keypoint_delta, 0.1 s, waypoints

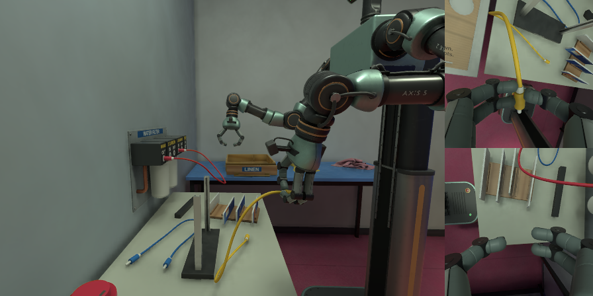R 37 130 1077, -8 97 -25, -100 -7 5, 31, tips 0 -25 129, 12 24 131, -12 23 130. L 141 169 471, -19 93 33, -12 -35 93, 7, tips 0 14 130, 12 -9 130, -12 -11 131. Base. Camera 408, 0 13 99, 100 1 0

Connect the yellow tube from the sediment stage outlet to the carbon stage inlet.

R500500501504501499495500500t500500501i500501500m500500500 L499486482520499506510495520t500486492i500510494m500513493 B501500500
